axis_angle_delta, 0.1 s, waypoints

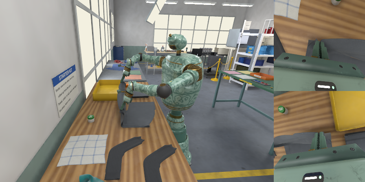R 492 -285 1072, 41 -7 -91, -20 -98 -2, 4. L 563 68 953, 40 -9 -91, -22 -98 0, 4. Base. Camera 766 1123 1518, -28 -89 -36, -96 29 2

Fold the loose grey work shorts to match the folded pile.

right position: -0.2 0.1 0.1; rotation: -0.39 -0.92 0.10 0.2; gripper: 0.1
left position: -0.2 0.0 0.1; rotation: 0.11 -0.98 0.19 0.2; gripper: 0.2
base: -7.0 1.5 0.0
